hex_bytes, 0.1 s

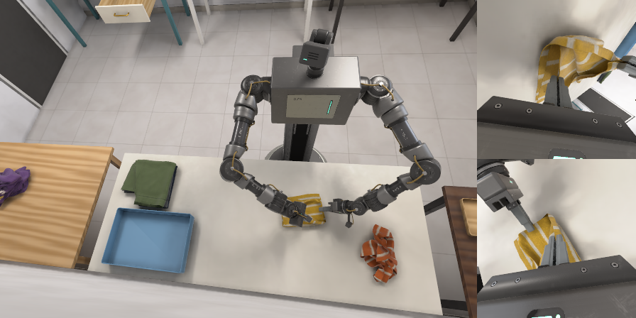R 178 1362 296, 55 83 -7, -29 11 -95, 2. L 267 1432 359, -73 67 12, -68 -73 -5, 2. Base. Camera 2270, -11 90 43, 99 12 0

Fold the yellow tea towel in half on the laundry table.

7FF802806800800800F8A8017F98027F3811819F98800800800
